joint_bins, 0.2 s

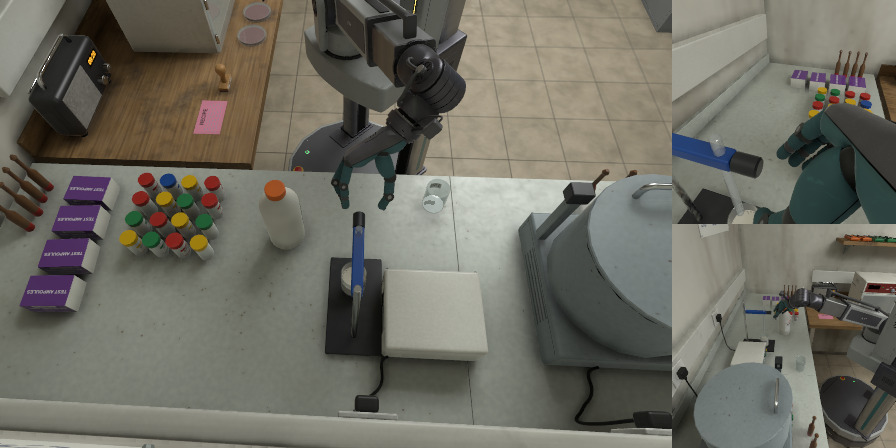R joints -62 110 120 -46 -88 113, 483 514 260, 43 43 -80, 70 -71 0, 52, tips 15 13 122, 21 79 123, 4 81 123, -13 82 120, -28 84 106. Torso joints 584. Camera 763 770 887, -30 -36 -88, -74 67 -2

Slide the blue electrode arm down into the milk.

128 129 131 128 127 127 133 128 129 128 128 128 128 128 128 128 128 127 128 128 128 128 128
